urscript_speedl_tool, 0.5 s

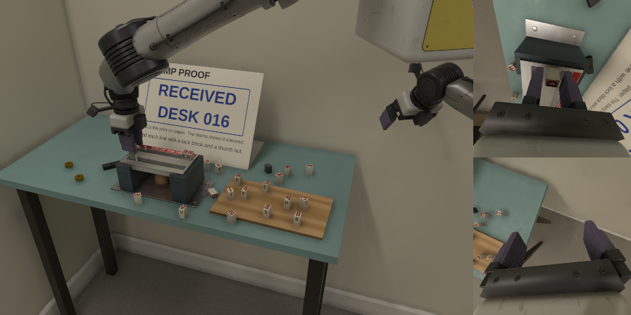R 440 461 958, -11 82 56, 98 0 19, 94. L -297 544 984, 0 100 0, 33 0 94, 29. Base. Camera 1422, 0 52 86, 100 0 0

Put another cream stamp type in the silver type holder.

speedl(in_tool([0.000, 0.000, 0.000, 0.00, 0.00, 0.00]), a=5) # right
rq_move(0) # right
speedl(in_tool([0.011, 0.001, -0.046, 0.00, 0.00, 0.00]), a=5) # left
rq_move(176) # left
set_base([0.000, 0.000, 0.000])
